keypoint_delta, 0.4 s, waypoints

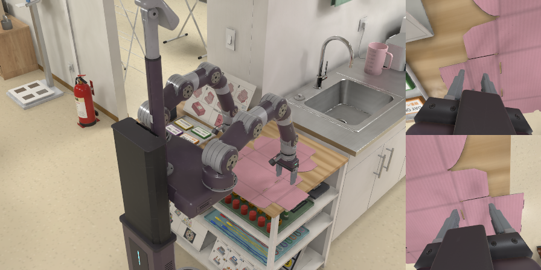R 368 1355 1625, 3 100 3, 68 0 -74, 70. L 126 1351 1864, 5 100 3, 36 1 -93, 41. Base. Camera 1393, -1 57 82, 100 1 0

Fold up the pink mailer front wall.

R421505528481501504504501481 L480485439455501471525501519 B500500500
